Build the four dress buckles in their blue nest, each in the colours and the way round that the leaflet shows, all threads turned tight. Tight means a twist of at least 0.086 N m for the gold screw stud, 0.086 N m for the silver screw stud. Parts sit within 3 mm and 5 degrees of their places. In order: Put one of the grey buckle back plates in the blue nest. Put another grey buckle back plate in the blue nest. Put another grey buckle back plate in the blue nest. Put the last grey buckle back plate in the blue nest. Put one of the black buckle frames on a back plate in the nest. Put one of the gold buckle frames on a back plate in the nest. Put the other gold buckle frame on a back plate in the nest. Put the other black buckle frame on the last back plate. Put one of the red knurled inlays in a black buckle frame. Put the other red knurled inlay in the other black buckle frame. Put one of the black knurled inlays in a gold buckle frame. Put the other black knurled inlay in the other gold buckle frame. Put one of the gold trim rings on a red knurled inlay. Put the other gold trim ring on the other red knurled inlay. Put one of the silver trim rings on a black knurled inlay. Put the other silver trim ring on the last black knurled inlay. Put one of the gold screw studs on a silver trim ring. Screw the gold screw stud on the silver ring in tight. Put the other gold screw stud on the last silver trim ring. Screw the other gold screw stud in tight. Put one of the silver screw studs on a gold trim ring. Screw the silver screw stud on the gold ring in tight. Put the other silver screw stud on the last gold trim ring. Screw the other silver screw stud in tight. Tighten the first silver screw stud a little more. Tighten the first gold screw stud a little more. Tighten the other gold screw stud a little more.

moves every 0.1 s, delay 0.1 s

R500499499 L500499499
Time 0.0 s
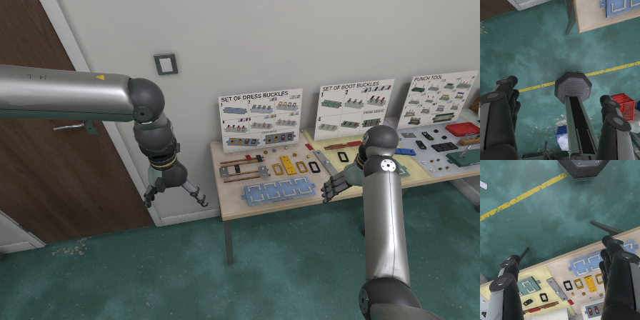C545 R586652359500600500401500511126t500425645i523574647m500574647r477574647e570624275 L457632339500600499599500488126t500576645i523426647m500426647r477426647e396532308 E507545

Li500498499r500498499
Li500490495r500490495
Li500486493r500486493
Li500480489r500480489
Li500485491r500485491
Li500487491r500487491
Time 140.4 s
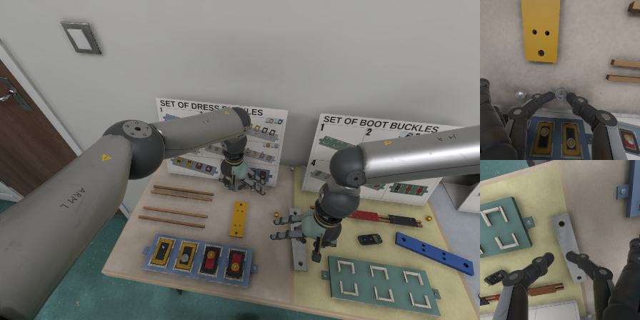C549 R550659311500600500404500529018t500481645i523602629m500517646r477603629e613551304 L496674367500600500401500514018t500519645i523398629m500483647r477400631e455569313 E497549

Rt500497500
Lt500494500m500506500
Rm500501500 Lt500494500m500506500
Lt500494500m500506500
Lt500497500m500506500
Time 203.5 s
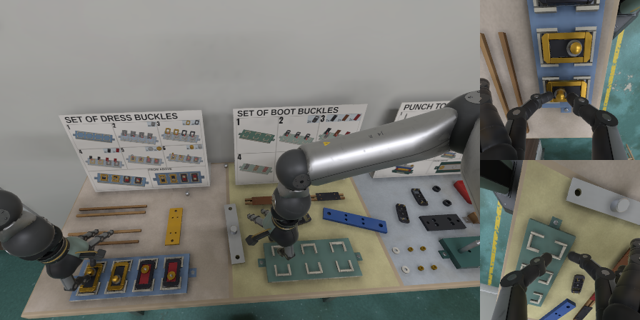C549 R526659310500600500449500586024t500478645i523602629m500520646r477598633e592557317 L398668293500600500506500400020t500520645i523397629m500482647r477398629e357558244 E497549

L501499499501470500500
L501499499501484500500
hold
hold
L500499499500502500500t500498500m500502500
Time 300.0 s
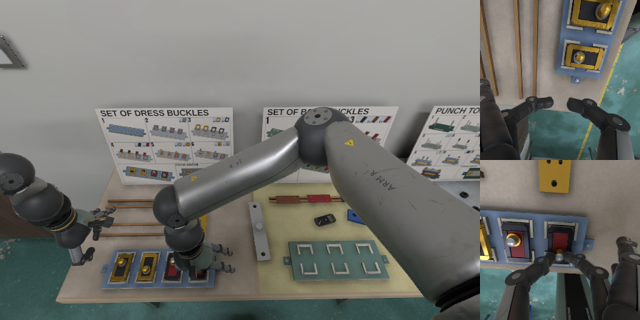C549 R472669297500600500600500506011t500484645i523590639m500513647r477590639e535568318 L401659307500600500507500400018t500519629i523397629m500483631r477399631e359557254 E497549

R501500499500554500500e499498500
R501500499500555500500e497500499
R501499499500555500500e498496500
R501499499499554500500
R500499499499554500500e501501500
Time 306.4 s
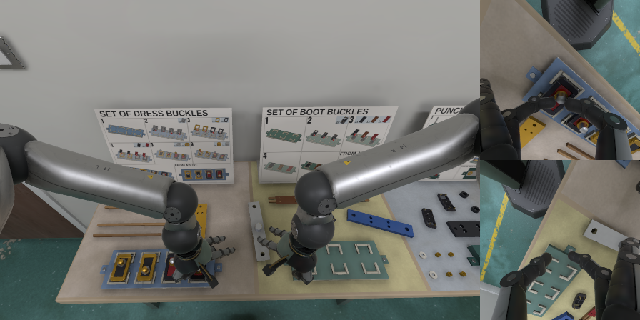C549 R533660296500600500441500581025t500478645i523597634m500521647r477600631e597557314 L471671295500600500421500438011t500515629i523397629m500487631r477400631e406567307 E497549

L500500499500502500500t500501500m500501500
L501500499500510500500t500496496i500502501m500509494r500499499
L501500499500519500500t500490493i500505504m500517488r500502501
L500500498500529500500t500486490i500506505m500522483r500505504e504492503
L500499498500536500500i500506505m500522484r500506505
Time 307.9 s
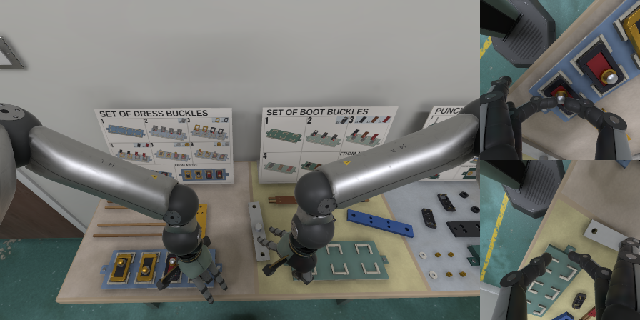C549 R533660295500600500441500581025t500478645i523597634m500521647r477600631e597557314 L471671295500600500432500574008t500515629i523419644m500489631r477417644e410559310 E497549

hold
hold
L500500499500507500500
L500500499500514500500
L500499499500516501500
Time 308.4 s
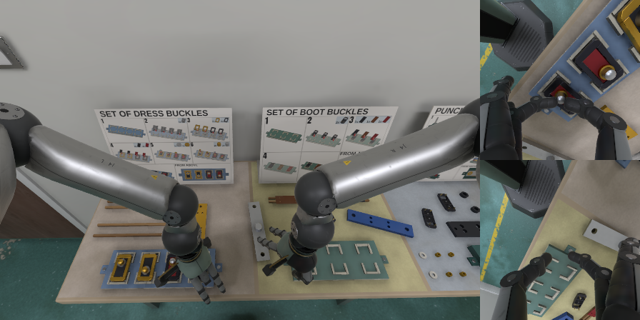C549 R534660296500600500441500581025t500478645i523597634m500521647r477600631e597557314 L471671295500600500439500579008t500515629i523421645m500489631r477417644e411559310 E497549

L500499499500515501500e505496502
L500500499500510500500
hold
hold
L500499499500511500500
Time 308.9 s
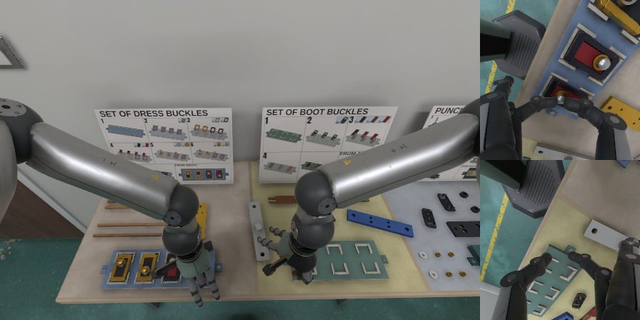C549 R533660296500600500441500581025t500478645i523597634m500521647r477600631e597557314 L471671295500600500456500590008t500515629i523421645m500489631r477417644e412558310 E497549

L500499499500521500500
L500500499500524500500e505492502
L500499499500523500500
L500499499500515500500
hold
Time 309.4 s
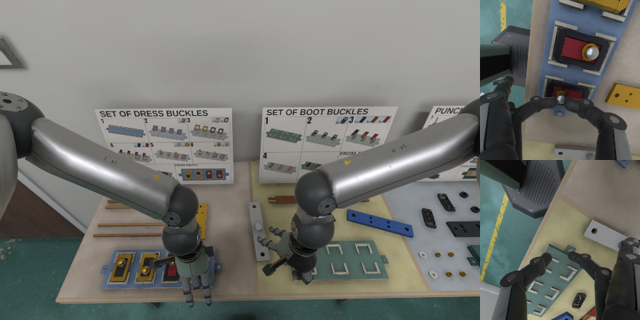C549 R534660296500600500441500581025t500478645i523597634m500521647r477600631e597557314 L471671295500600500486500599008t500515630i523421645m500489631r477417644e413555311 E497549

hold
L499500499501502500500t500488492i500501500m500518488r500495497
L499500499501503500500t500496498m500507497r500498499
Lt500501500i500499500m500500501r500501500
L499498499i500499500m500499500r500501501
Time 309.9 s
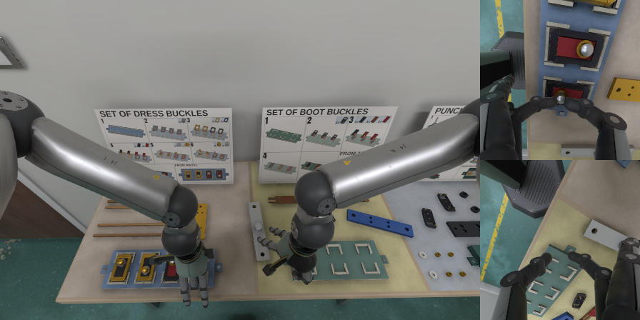C549 R533660296500600500441500581025t500478645i523597634m500521647r477600631e597557314 L471671295500600500493500600008t500515630i523422645m500489631r477415643e413555311 E497549

L496491500500497500500t500501500
L489484502500491500500t500502500m500498500r500502502
L474488506500478500500t500504500i500489494m500495500r500491495
L462496510500467500500i500484490m500495500r500487491e453503479
L461503510500466500500i500483489m500496499r500489493e452513475
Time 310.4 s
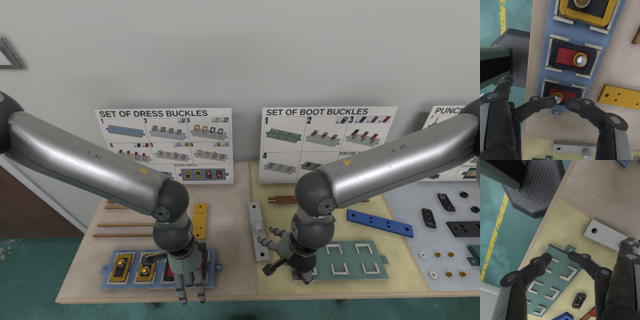C549 R533660296499600500441500581025t500478645i523597634m500521647r477600631e597557314 L465667296500600500477500597012t500517630i523419644m500487631r477416643e406552308 E497549

L469506508500474500500t500501499i500487491r500488491
L483509505500485500500i500491493
L496511502i500495495
R501500499 L501508499r500496496
Li500496496r500497497
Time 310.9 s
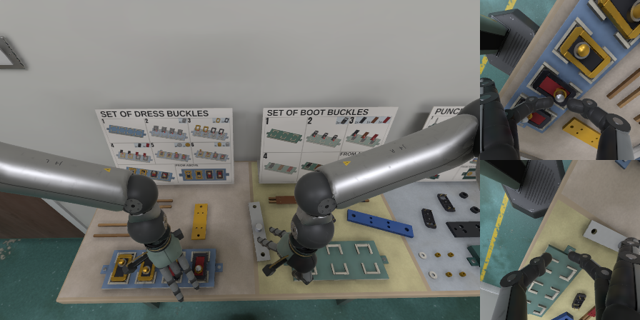C549 R534660296500600500441500581025t500478645i523597634m500521647r477600631e597557314 L453671300500600500441500581018t500519629i523401632m500483630r477401632e392557300 E497549

L500499499i500496496r500497497
Li500496496
Lt500498500m500501500
L500499499500502500500t500495500m500505500
L501499499500503500500r500497497
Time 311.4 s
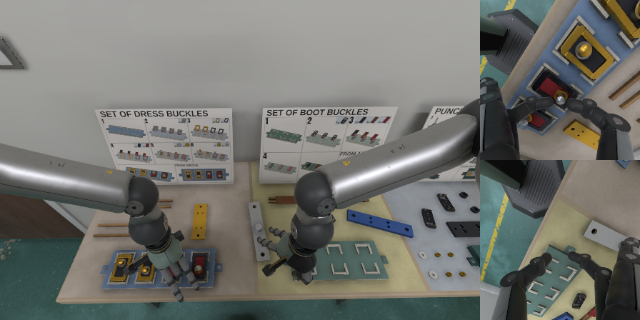C549 R533660295500600500441500581025t500478645i523597634m500521647r477600631e597557314 L453672300500600500441500581018t500519628i523402633m500483630r477401632e392558300 E497549

L501499498m500505500
Lt500497500i500495496m500505500
Lt500502500m500505500
L500499499500502500500t500501500m500501500
L500500499500509500500t500495497i500499499m500508495r500498498
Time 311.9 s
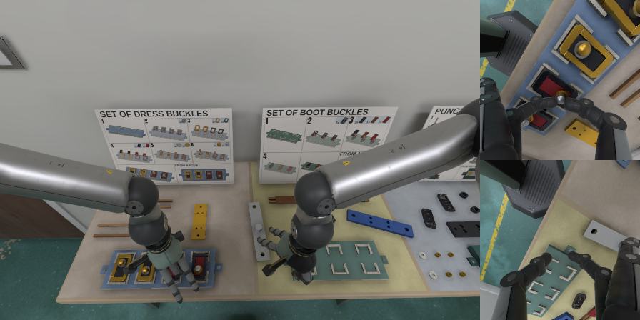C549 R533660295500600500441500581025t500478645i523597634m500521647r477600631e597557314 L453672300500600500444500583009t500516629i523400632m500489631r477401633e392557300 E497549

L499500499500518500500t500489494i500503502m500516489r500501500
L499500499500527500500t500485491i500506505m500521484r500504503e499501499
L499500499500533501500i500507505r500505504e497504499
L499500499500536501500t500484490i500505504m500523483r500504503
L499500499500536500500i500503502
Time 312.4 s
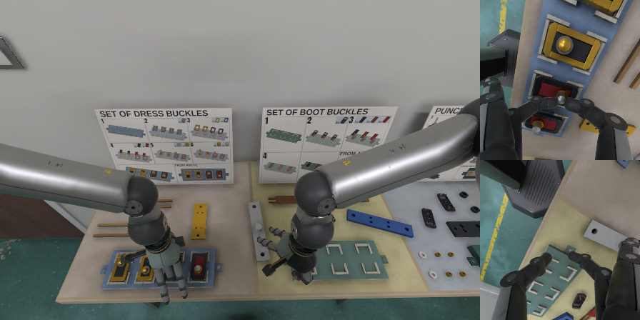C549 R533660296500600500441500581025t500478645i523597634m500521647r477600631e597557314 L453671300500600500479500598008t500516629i523407637m500489631r477408638e391558300 E497549

L499500499500537500500i500501501r500502501
L499500499500535500500e500501499
L499500499500531501500i500502501r500502501e496506498
L499500499500523500500i500501501r500504502
L499500499500513500500i500501501r500505503
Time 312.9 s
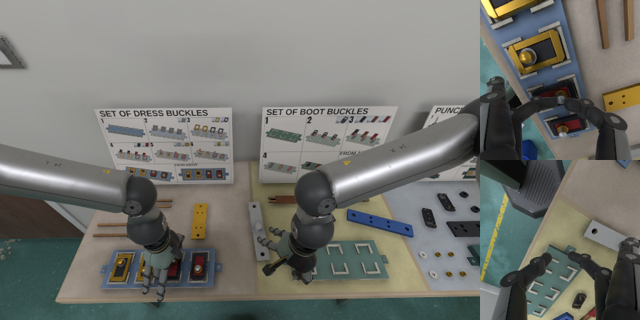C549 R533660296500600500441500581025t500478645i523597634m500521647r477600631e597557314 L452671300500600500542500591008t500515629i523411640m500489631r477411640e390558299 E497549

Li500502501r500505503
Li500501500r500504502
hold
L500500499500501500500t500488493m500519488r500501500
L500500499500502500500t500496498i500497498m500507497r500499499
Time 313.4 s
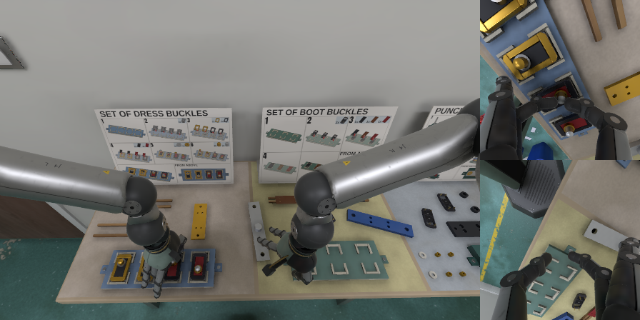C549 R533660296500600500441500581025t500478645i523597634m500521647r477600631e597557314 L452671300500600500552500585008t500515629i523417643m500489631r477418643e390558299 E497549

L500500499500503500500t500501500i500497498m500500501r500498499
Lm500499500
L500500499500499500500t500501500i500497498
L500499499500490500500t500502500m500498500
L500499499500479500500t500504500i500494497m500496500r500498499
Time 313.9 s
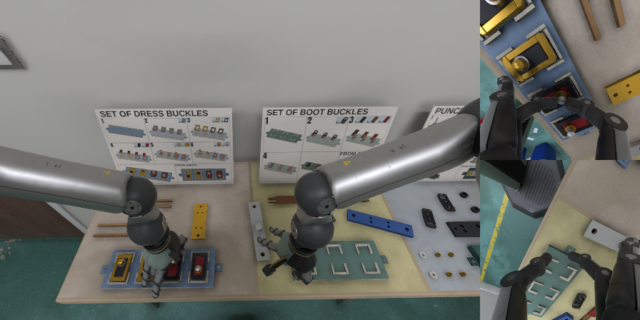C549 R533660295500600500441500581025t500478645i523597634m500521647r477600631e597557314 L452671300500600500554500584010t500516629i523418644m500489631r477416642e390558299 E497549

L501499499500467500500i500493496m500494500r500492496
L501499499500458500500t500502500i500489493r500488492
L501499500501453500500i500487490r500489492e498505499
L501499499501454500500t500499500i500491493r500491493
L502499499500462499500m500500499r500492494
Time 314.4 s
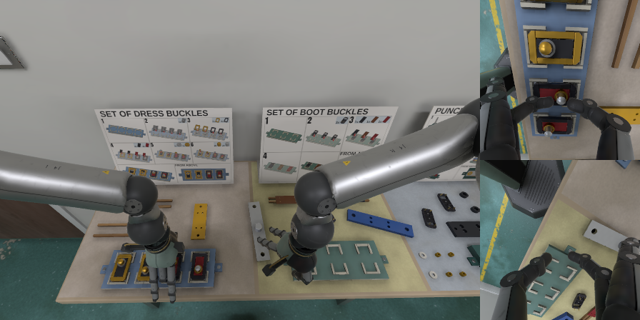C549 R533660296500600500441500581025t500478645i523597634m500521647r477600631e597557314 L452671300499600500493500600019t500519629i523408638m500483631r477406636e389561298 E497549

L501499499500473499500i500495496
L500499499500485500500r500497497
hold
Li500496497r500499499
Li500496497
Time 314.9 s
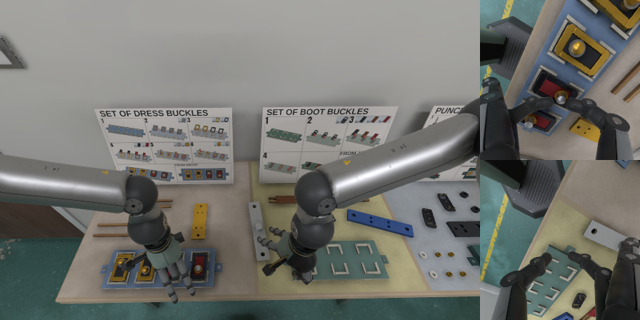C549 R533660296500600500441500581025t500478645i523597634m500521647r477600631e597557314 L453671300500600500452500588018t500519629i523404635m500483630r477399630e389563297 E497549

L500500499t500498500i500494494m500501500
L501501499500502500500t500495500m500505500
L501501499500503500500
Lt500496500m500505500
Lt500501499m500505500
